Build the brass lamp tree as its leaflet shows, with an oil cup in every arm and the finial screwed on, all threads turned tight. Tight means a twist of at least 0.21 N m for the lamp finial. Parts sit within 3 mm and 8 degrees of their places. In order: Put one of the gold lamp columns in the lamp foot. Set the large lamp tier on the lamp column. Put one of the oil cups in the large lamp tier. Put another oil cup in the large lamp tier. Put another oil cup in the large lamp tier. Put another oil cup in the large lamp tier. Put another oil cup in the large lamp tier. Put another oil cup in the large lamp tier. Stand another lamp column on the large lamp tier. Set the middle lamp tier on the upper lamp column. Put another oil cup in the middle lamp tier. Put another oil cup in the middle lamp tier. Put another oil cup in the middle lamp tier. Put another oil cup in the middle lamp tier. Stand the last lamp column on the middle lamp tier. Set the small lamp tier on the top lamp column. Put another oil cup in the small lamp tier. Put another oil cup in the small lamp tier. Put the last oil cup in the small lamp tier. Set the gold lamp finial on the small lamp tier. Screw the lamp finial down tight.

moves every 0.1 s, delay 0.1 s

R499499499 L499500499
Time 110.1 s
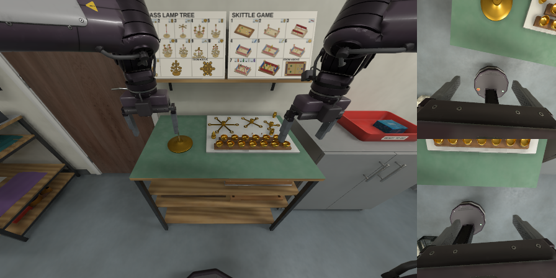C541 R568567328500600500599500511110e598495257 L459567335500600500599500511110e423494266 E494541

B502499504
B508496515
B516491529
B523488543
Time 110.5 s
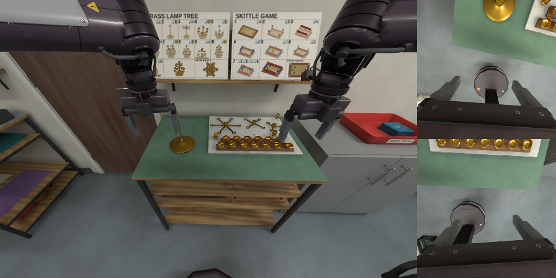C541 R568567328500600500599500511110e598495259 L459567336500600500599500511110e424494268 E494541

L500501502 B530485555
B535483563
B537481568
B538481571
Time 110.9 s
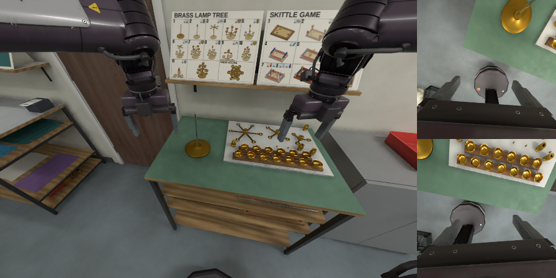C541 R568567328500600500599500511110e598495258 L459568335500600500599500511110e423494266 E494541

B538482571
B536483566
R498499498 B532484559
B527487549
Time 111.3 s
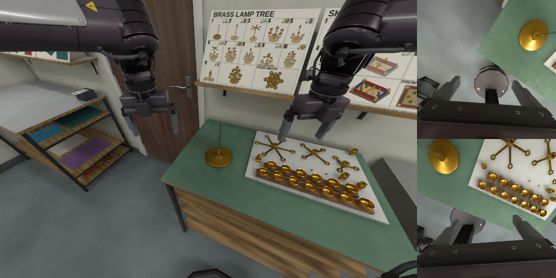C541 R568567328500600499599500511110e598495257 L459568335500600500599500511110e423494266 E494541

B520490537
B512494524
B505497510
hold
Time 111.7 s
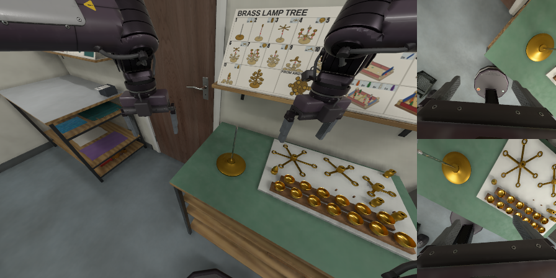C541 R568567327500600499599500511110e598495256 L459567334500600500599500511110e423494265 E494541

hold
hold
hold
hold
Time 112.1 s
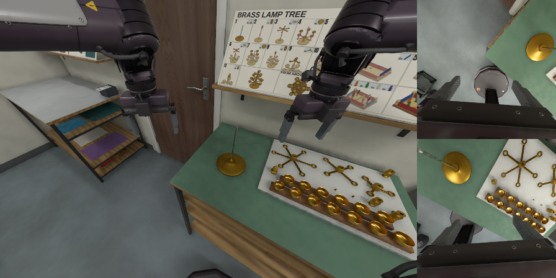C541 R568567328500600500599500511110e598495258 L459567335500600500599500511110e423494267 E494541

hold
hold
hold
E492502
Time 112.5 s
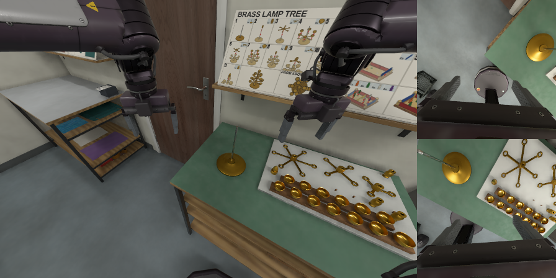C541 R568567328500600500599500511110e598495258 L459567335500600500599500511110e423494266 E494541

E468509
E436519
E409527
E398530
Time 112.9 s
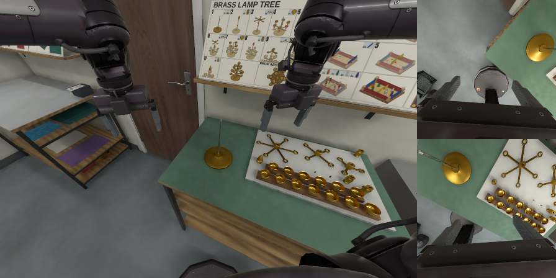C545 R545566341500600500595500533110e589494279 L437566324500600500594500533110e417493249 E481544

E407526
E436518
hold
hold
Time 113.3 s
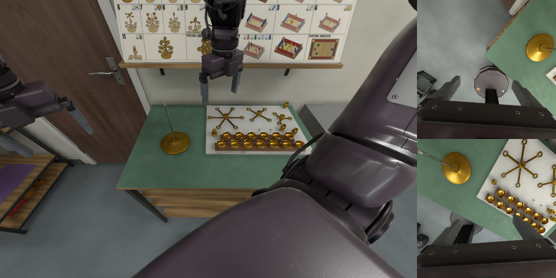C550 R508564351500600500580500560110e569492305 L410564301500600500580500560110e415491224 E463550

hold
hold
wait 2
R511502502502501501460e506498494 L496500486
R524506506504502501460e518502489 L492500472
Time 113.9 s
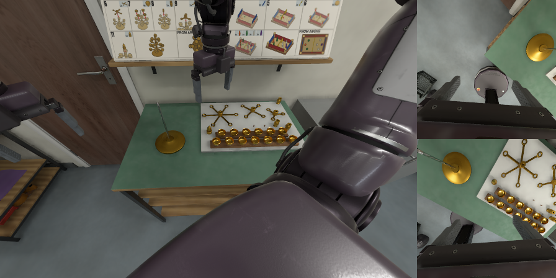C550 R504564351500600500578500562110e567492307 L408564299500600500578500563110e415491221 E461550

R536508509507503502460e530510490 L490499458
R544511514509504503500e536513485 L487499450
R547515518510504504460e537516484 L486499448
R546517520512504503466e536521485 L486499450
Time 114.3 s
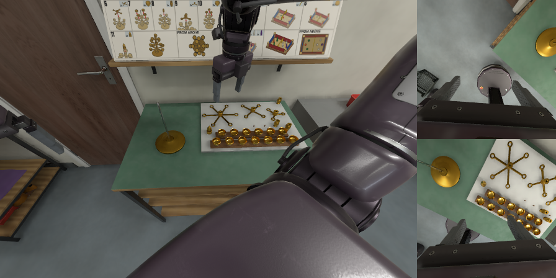C550 R519568356497600509581498559080e580495301 L404564282500600500578500563110e409490205 E461550

R544518523513505502500e532521484 L489500461
R544519525513506502500e528522483 L492500472
R544519527512506503500e526522483 L496500485
R543520527512505503500e522520483
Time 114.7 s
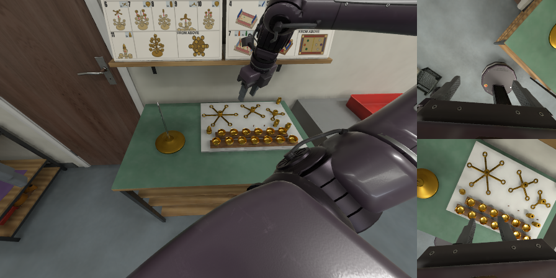C550 R541577368492595529586491551046e599508292 L398564265500600500578500563110e406493189 E461550

R542521529513505502500e517516484
R541521530513506502500e513513487
R541520531512506503500e510511490
R540520531511506503500
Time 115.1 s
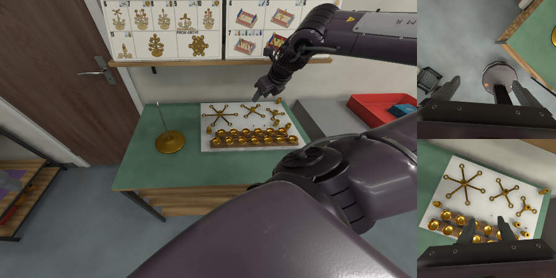C550 R556586379491589544589488543046e604513287 L398564264500600500578500563110e405493189 E461550

R539520532510506503500e504508501
R538521533509506503500e502507507
R537521534509506504500
R536521535508505504500
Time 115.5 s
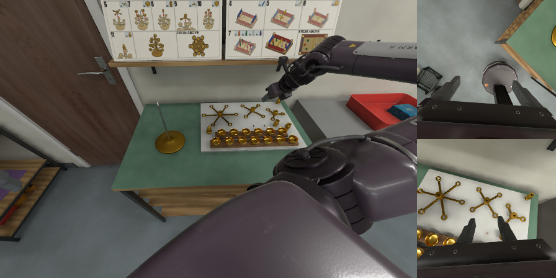C550 R575597396490581559594487532046e607519288 L398564265500600500578500563110e405493189 E461550

R536520535507505504500
R535519536507505504500
R534519537507505505500
R535518537506505505500
